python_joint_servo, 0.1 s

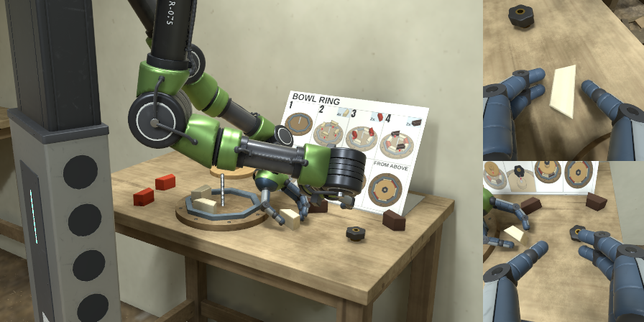R joints 38 -18 97 59 -106 4, 403 -221 131, 71 41 -57, 51 -86 0, 38, tips 0 -28 145, 12 27 146, -12 27 146. L joints -14 22 32 45 -97 -23, 421 -59 26, -4 -79 -61, -100 8 -3, 46, tips 0 32 145, 12 -31 146, -12 -31 146. Torso joints 807. Base. Camera -431 -1092 600, 54 79 -31, 83 -56 0
right.servo_j([0.656, -0.309, 1.694, 1.028, -1.847, 0.064])
right.gripper.move(0.038)
right.move_thumb(0.000, -0.028, 0.145)
right.move_index(0.012, 0.027, 0.146)
right.move_middle(-0.012, 0.027, 0.146)
left.servo_j([-0.253, 0.388, 0.561, 0.791, -1.700, -0.407])
left.gripper.move(0.046)
left.move_thumb(0.000, 0.032, 0.145)
left.move_index(0.012, -0.031, 0.146)
left.move_middle(-0.012, -0.031, 0.146)
torso.move(0.807)
base.move(0.000, 0.000, 0.000)

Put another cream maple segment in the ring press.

right.gripper.move(0.037)
right.move_thumb(0.000, -0.028, 0.146)
left.servo_j([-0.254, 0.388, 0.560, 0.790, -1.698, -0.404])
left.gripper.move(0.041)
left.move_thumb(0.000, 0.028, 0.145)
left.move_index(0.012, -0.027, 0.146)
left.move_middle(-0.012, -0.027, 0.146)
